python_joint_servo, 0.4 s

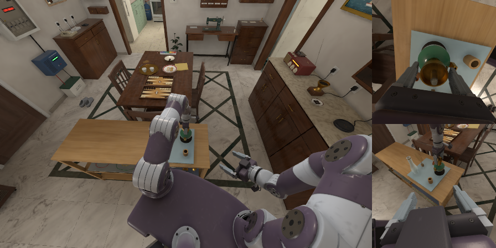R joints 14 3 52 128 -78 -56 -7, 309 -63 386, 34 75 -56, 92 -38 3, 94. L joints 12 69 17 64 0 30 101, 525 288 156, 0 0 -100, -92 -40 0, 74. Torso joints 941. Base. Camera 10 33 1008, 53 26 -81, 44 -90 0
right.servo_j([0.243, 0.057, 0.904, 2.242, -1.353, -0.984, -0.116])
right.gripper.move(0.094)
left.servo_j([0.212, 1.202, 0.295, 1.124, 0.004, 0.522, 1.762])
left.gripper.move(0.074)
torso.move(0.941)
base.move(0.000, 0.000, 0.000)

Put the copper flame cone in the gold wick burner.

right.servo_j([0.242, 0.056, 0.904, 2.243, -1.352, -0.984, -0.117])
left.servo_j([0.234, 1.052, 0.327, 1.244, 0.023, 0.500, 1.773])
